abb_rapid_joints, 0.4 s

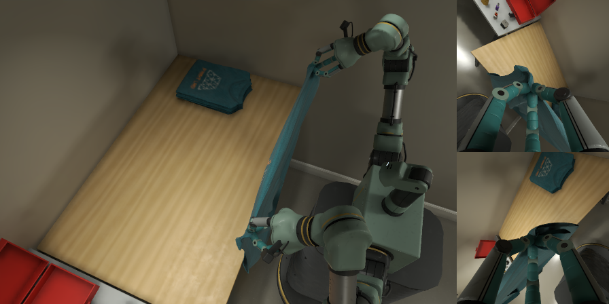R joints 163 48 -95 92 -119 133 -3, 381 -295 558, 70 1 -71, -71 1 -70, 2, tips 0 -5 146, 6 8 146, -11 6 144. L joints 160 48 -92 91 -123 135 -5, 390 301 558, 71 0 -71, 71 0 71, 1, tips 0 4 146, 7 -8 146, -8 -6 141. Torso joints 265. Base. Camera 333 553 1297, 22 -50 -84, -93 -37 -3
T_ROB_R: MoveAbsJ [163.1,47.9,-95.1,91.8,-118.7,132.7,-2.7], vmax, fine, tool0;
T_ROB_R: g_MoveTo 2.2;
T_ROB_R: Set_thumb [0.0,-5.1,146.4];
T_ROB_R: Set_index [5.7,8.3,145.6];
T_ROB_R: Set_middle [-10.6,6.1,144.0];
T_ROB_L: MoveAbsJ [160.2,48.0,-92.1,91.4,-122.7,134.7,-4.8], vmax, fine, tool0;
T_ROB_L: g_MoveTo 1.0;
T_ROB_L: Set_thumb [0.0,4.4,145.5];
T_ROB_L: Set_index [7.0,-8.5,146.2];
T_ROB_L: Set_middle [-8.1,-6.2,140.7];
Set_torso [265.2];
Set_base [0.0,0.0,0.0];

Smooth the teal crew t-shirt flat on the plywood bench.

T_ROB_R: MoveAbsJ [163.0,47.9,-95.1,91.8,-118.8,132.6,-2.7], vmax, fine, tool0;
T_ROB_R: g_MoveTo 32.7;
T_ROB_R: Set_thumb [0.0,23.5,125.1];
T_ROB_R: Set_index [-25.0,-14.7,114.8];
T_ROB_R: Set_middle [19.3,-11.2,118.7];
T_ROB_L: MoveAbsJ [160.2,48.0,-92.1,91.3,-122.7,134.6,-4.9], vmax, fine, tool0;
T_ROB_L: g_MoveTo 27.3;
T_ROB_L: Set_thumb [0.0,-22.3,125.6];
T_ROB_L: Set_index [-24.1,14.4,115.4];
T_ROB_L: Set_middle [13.1,7.4,123.8];
Set_base [-0.5,-0.2,0.0];
